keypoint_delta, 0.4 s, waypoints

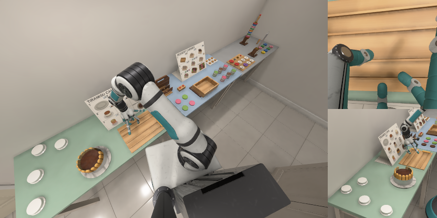R -234 793 387, 30 93 -20, -89 35 29, 56, tips 0 -36 147, 111 -36 131, 21 29 146, -21 29 147, -112 -37 130. Base. Camera 888, 0 84 54, 100 0 0

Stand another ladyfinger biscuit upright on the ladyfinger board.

R578527623484478440528494482t500500500i502499498m500499500r500500500l500500500
